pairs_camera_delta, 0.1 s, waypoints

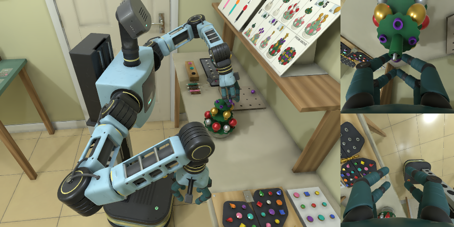R 58 229 646, 0 76 65, -98 -12 14, 32, tips 19 -24 131, 19 24 131, -19 23 131, -19 -24 131. L 282 -61 1003, 35 85 39, 45 -51 73, 18, tips 18 15 130, 19 -19 131, -19 -6 127, -19 4 127. Base. Camera 1601, 0 -76 -65

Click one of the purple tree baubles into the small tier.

R: position x=+0 y=+0 z=+0 rotation rx=+0.4 ry=-0.1 rz=-0.1 grip=-1 thumb thumb_x=+0 thumb_y=+1 thumb_z=+0 index index_x=+0 index_y=+0 index_z=+0 middle middle_x=+0 middle_y=+0 middle_z=+0 ring ring_x=+0 ring_y=+0 ring_z=+0 | L: position x=+2 y=+6 z=+5 grip=-14 thumb thumb_x=+0 thumb_y=-27 thumb_z=-15 index index_x=+1 index_y=+44 index_z=-29 middle middle_x=+0 middle_y=+28 middle_z=-20 ring ring_x=+0 ring_y=-28 ring_z=-21 | base forward=+0 left=+0 turn_left=+0.0
